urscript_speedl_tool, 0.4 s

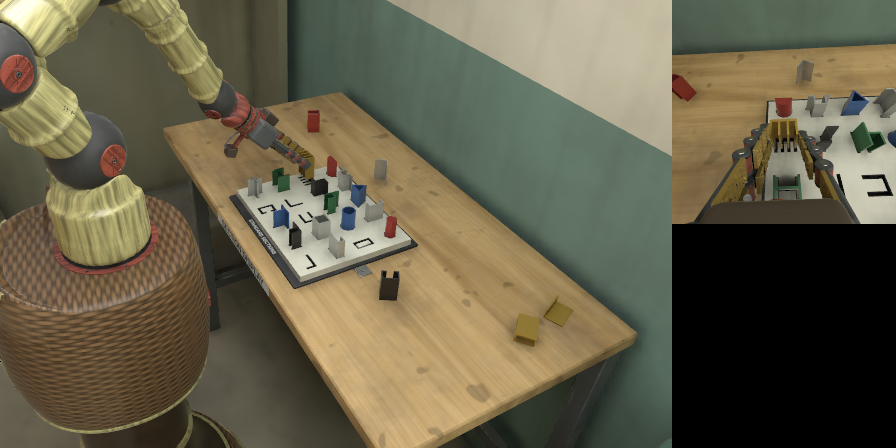R -57 780 1274, 61 71 35, 49 0 -87, 38. Base. Camera 876, 3 61 79, 100 -4 0

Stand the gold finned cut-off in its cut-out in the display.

speedl(in_tool([-0.005, 0.000, 0.005, 0.00, 0.00, 0.00]), a=5)
rq_move(255)
set_base([0.000, 0.000, 0.000])
